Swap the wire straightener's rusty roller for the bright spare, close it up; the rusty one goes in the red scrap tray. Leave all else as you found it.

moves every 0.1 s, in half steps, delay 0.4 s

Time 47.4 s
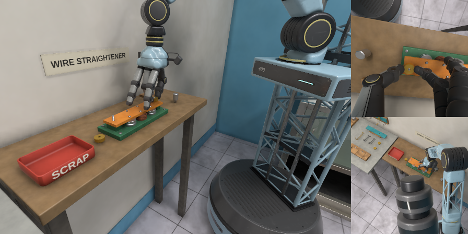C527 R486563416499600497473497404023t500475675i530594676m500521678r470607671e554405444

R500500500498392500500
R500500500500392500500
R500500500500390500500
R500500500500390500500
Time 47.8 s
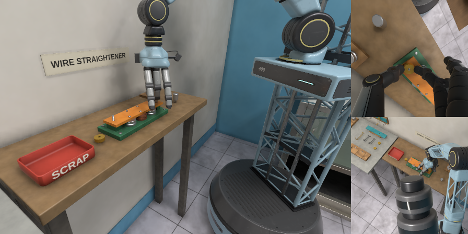C527 R486564416502600497548496412022t500475675i530594676m500521678r470607671e551408455

R502500500500392500500
R502500500498394500500
R502500500498398500500t500506498m500491497
R500500500500408500500t500502499m500497499
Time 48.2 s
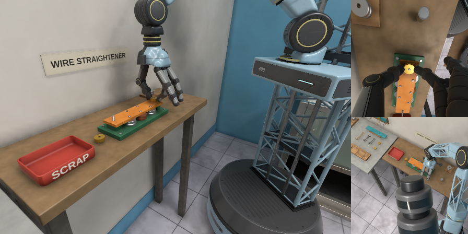C527 R486563416503600499596497472023t500475675i530594676m500521678r470607671e548412465

R502500500500428500500t500499500m500501500
R500498500500472500500e495512521
R500498500500518500500t500499500m500501500
R500498498500564500500m500501500
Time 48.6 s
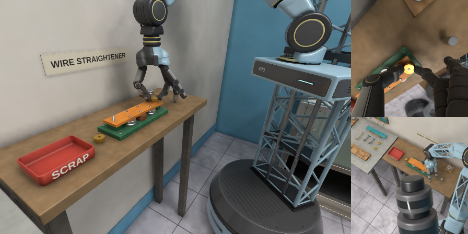C527 R486563416503600502590496543023t500474675i530594676m500521678r470607671e545417474

R500496498500592500500t500497500m500504500
R500496500500604500500t500496500m500505500
R500496500500606500500t500496500
R500496500500606500500t500498500i500510495r500506496
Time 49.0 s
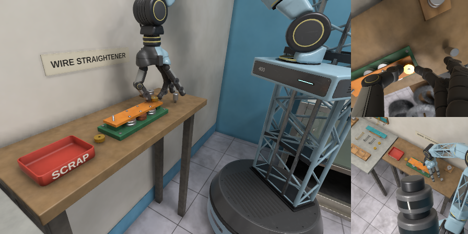C527 R486563416503600501592496539027t500473676i530594676m500523678r470607671e545417474

R500496500500608500500i500519489r500510493
R500498502502608498500i500520488r500513490
R500498500502606498500i500519487r500510492
R500498500500604500500i500513490r500508493
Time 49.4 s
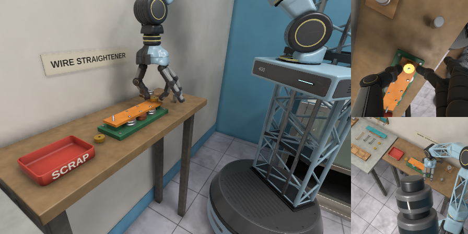C527 R486562416503600498593497465035t500469676i530596676m500528678r470608670e549411465

R502500500500604500500r500505496
R500500500502604500500i500505496r500505496
R500500498502604500500r500505496
R500498500500604500500
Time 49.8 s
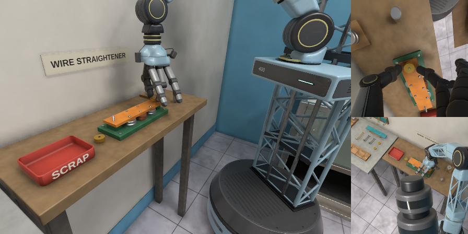C527 R486562416502600497542496409036t500469676i530619661m500528678r470619662e552407455

R500498502500604500500
R500500502502604500500
R500500498502604500500
R502500498500604500500
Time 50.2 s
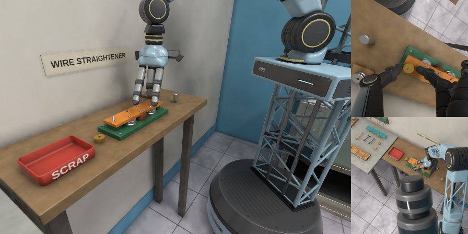C527 R486562416499600496468496405036t500469676i530624657m500528678r470624658e555404445

R500500500500604500500
R500500500502604500500
R500500500502604500500
R500500500502604500500
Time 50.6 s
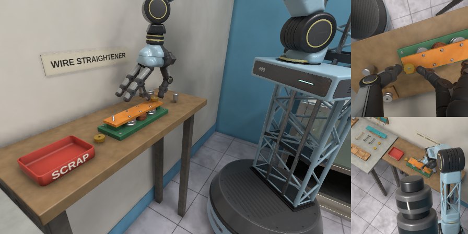C527 R486562416497600498412496453036t500469676i530624657m500528678r470625657e557403434

R500500502502604500500
R500500500502604500500
R500500500500604500500
R500500500500604500500
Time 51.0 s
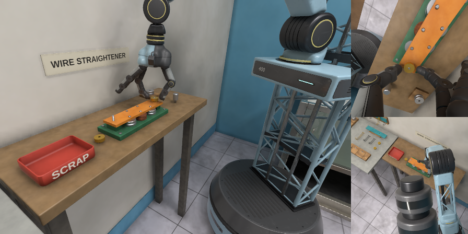C527 R485562416497600501404497527036t500469676i530624657m500528678r470625657e559403422

R500500500502604500500
R500500498502604500500
R500500500502604500500
R502500502502604500500
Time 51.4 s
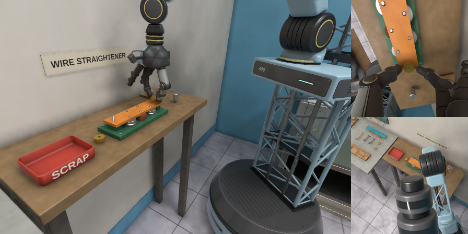C527 R485562416498600502448497586036t500469676i530624657m500528678r470625657e561405411

R500502500502604500500
R500502498500604500500
R500504500500604500500
R500504502502604500500
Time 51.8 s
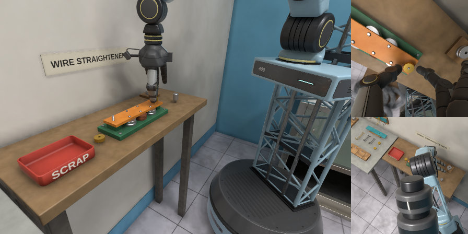C527 R486562416501600503521497598036t500469676i530624657m500528678r470625657e562408400

R500504500502604500500
R500502498500604500500t500501500m500498500
R500502500500604500500t500505500m500495500
R500504502500600500500
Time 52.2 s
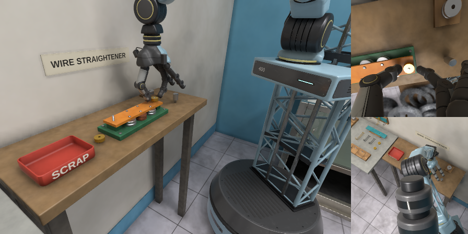C527 R486563416503600502583496556036t500469676i530624657m500528678r470625657e563413390

R500502500502566500500m500495500
R500500500502526500500t500504500m500495500
R500500500500504500500t500504500
Rt500501500m500498499
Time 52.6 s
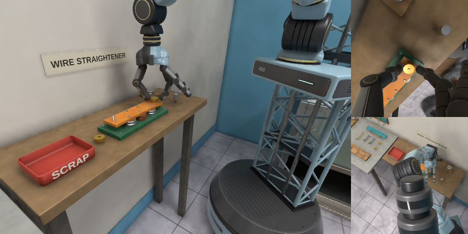C527 R486563416504600499599496485029t500472676i530624657m500524678r470625657e563419380

R500500500500496500500t500504498i500497503m500492497r500497502
R502500500500470500500t500507497i500493506m500487495r500493506
R502500500500440500500t500509497i500493506m500485495r500493506
R500500502500416500500i500492506r500492506
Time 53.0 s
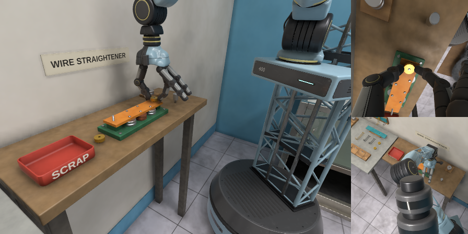C527 R486563416504600499596496473025t500474676i530624657m500522679r470625657e564420378

R500500500500404500500i500492506r500492506
R500500500498398500500i500492506r500492506
R500500500498396500500i500492505r500492505
R500500500500394500500i500492505r500492505
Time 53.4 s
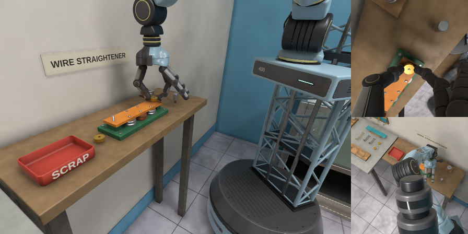C527 R486564416503600501599497510022t500475675i530617663m500520678r470617663e563417383

R500500500500392500500i500492505r500492505
R500498500500392498500i500492505r500492505
R500500502500394498500
R500500500498396500500
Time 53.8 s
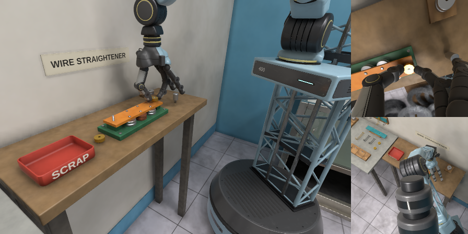C527 R486564416502600503566497575022t500475675i530607670m500521678r470607670e562412393

R500500500498396500500
R500500500498396500500
R500500500500396500500
R500500500500396500500
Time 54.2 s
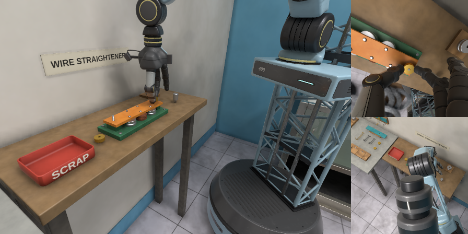C527 R486563416500600504495496600022t500475675i530600674m500521678r470600675e561408403

R500500502498396500500
R500500500498396500500
R500500500498396500500
R502500500500396500500
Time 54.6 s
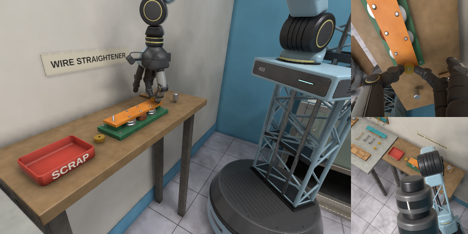C527 R485563416497600503428496569022t500475675i530600675m500521678r470599675e560405414

R500500500500396500500
R500500500498396498500
R500500500498396498500
R500500500498396500500
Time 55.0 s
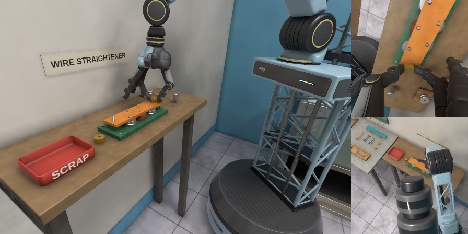C527 R485563416496600500400496501022t500475675i530600675m500521678r470599675e558403426

R502500500498396500500
R500500500498396500500
R500500500500396500500
R500500500500398500500
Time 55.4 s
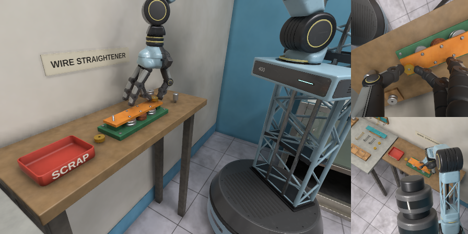C527 R485563416498600498426497433022t500475675i530600675m500521678r470599675e556404437

R500500500498396500500
R500500500498396500500
R500500500498396500500
R500500500500396500500
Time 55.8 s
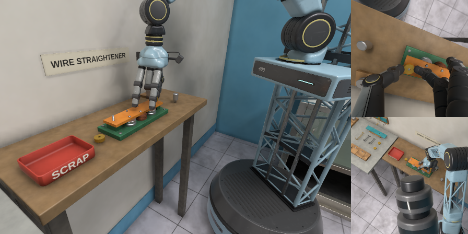C527 R486563416500600497492497400022t500475675i530600675m500521678r470599675e553405448

R500500500500394500500
R502500500498392500500
R500500500498394500500
R500500500498396500500
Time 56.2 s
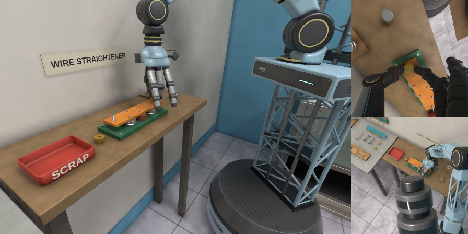C527 R486563416502600498563497422022t500475675i530600675m500521678r470599675e550409458

R500500500500396500500
R500500500500396500500t500507498m500489496
R500500500500406500500t500503499m500496499
R500500500498422500500t500499500m500501500
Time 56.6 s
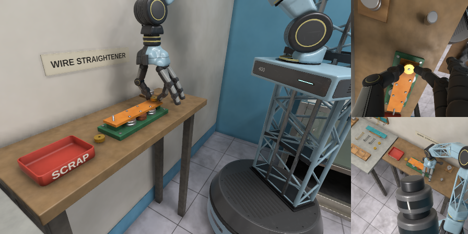C527 R486563416504600500599496487022t500475675i530600675m500521678r470599675e547413468

R500498500498462500500
R502498498500508500500t500499500
R502498498500556500500t500499500m500501500
R500498498500588500500t500497500m500502500
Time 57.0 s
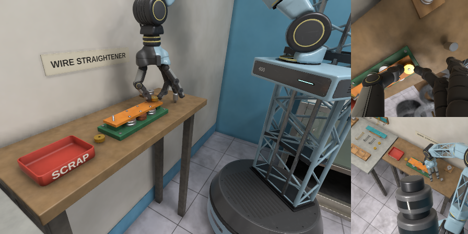C527 R486563416503600502585496552024t500474676i530600675m500522678r470599675e545418476

R500496502500602500500t500495500m500505500
R500496500502606500500t500495500m500504500
R500496500502606500500t500498500i500506497m500504500r500506497
R500496500500608500500i500514491r500514491
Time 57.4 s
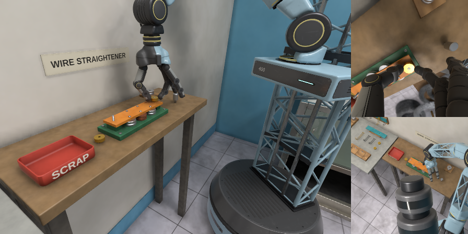C527 R486563416504600501597496525028t500472676i530600675m500523678r470599675e546416473

R500496500500608500500t500501500i500514491r500514491
R500498500500606500500i500512492r500512492
R500500500500604498500i500512490r500513490
R500500500500604498500i500510492r500510492
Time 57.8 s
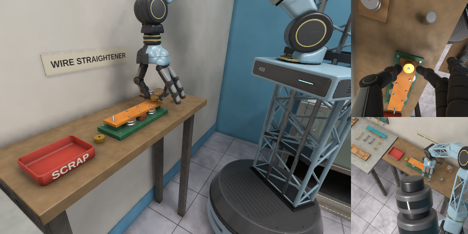C527 R486562416503600498587497450036t500468676i530605672m500528678r470605672e549410463

R500500500502604500500
R500500498502604500500i500504496r500504496
R500500500502604500500
R500498502500604500500i500501499r500502498
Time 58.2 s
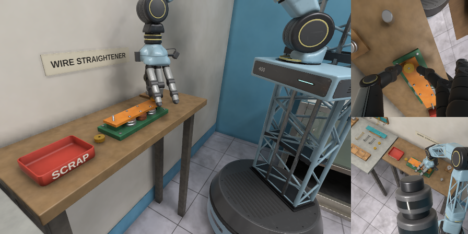C527 R486562416501600496528496404036t500469676i530620661m500528678r470620661e552406453

R500500500500604500500i500505496r500504496
R500498500502604500500i500505496
R500500500502604500500
R502500500502604500500
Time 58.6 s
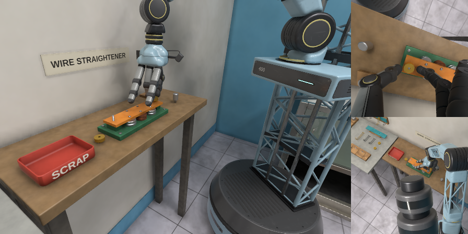C527 R486562416499600497454496411036t500469676i530620661m500528678r470621660e555404443

R502500500500604500500
R500500500500604500500
R500500500502604500500e506502452
R500500500502604500500
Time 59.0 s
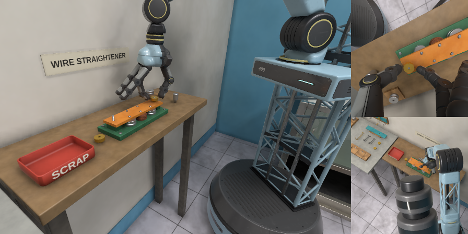C527 R485562416497600499406496467036t500469676i530624658m500528678r470622660e558402431

R500500500502604500500
R500500500500604500500
R500500500500604500500
R500500502502604500500
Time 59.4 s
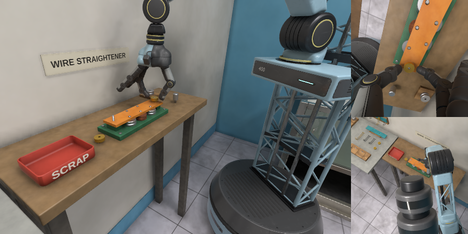C527 R485562416497600501409497541036t500469676i530624658m500528678r470622660e560403421

R500500500502604500500
R500500498502604500500
R500500500502604500500
R500502500502604500500
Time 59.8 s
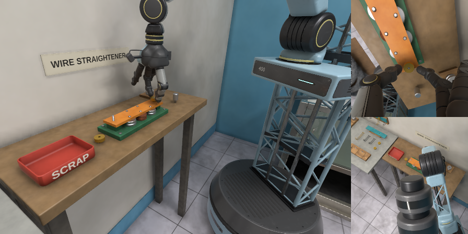C527 R486562416499600503462497592036t500469676i530624658m500528678r470622660e561405411

R500502500500606500500
R502502500500606500500
R500504500500608500500
R500504500502606500500
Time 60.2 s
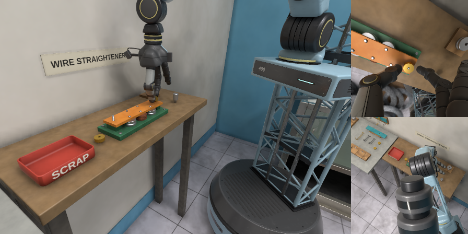C527 R486562416501600503536496593036t500469676i530624658m500528678r470622660e562408399

R500504500502606500500t500501500i500501499m500498500r500503497
R500502500502604500500t500505500m500495500
R500502500500602500500m500495500
R500502500500570500500t500505500m500494500
